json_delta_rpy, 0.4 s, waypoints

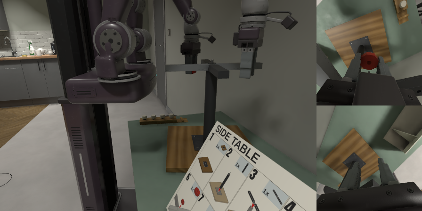R 445 -174 377, -1 0 -100, -50 -87 0, 43. L 304 127 343, 0 0 -100, 47 88 0, 40. Base. Camera 231 -772 478, -9 94 -32, 100 8 -4

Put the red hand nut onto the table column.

{"right": {"position": {"x": 0.5, "y": 0.1, "z": 77.4}, "rotation": {"roll": 0.0, "pitch": -0.1, "yaw": 0.0}}, "left": {"position": {"x": 4.8, "y": -5.4, "z": 81.1}, "rotation": {"roll": -0.2, "pitch": -0.5, "yaw": -1.0}, "grip": 0.37}, "base": {"forward": 0.0, "left": -0.1, "turn_left": 0.0}}
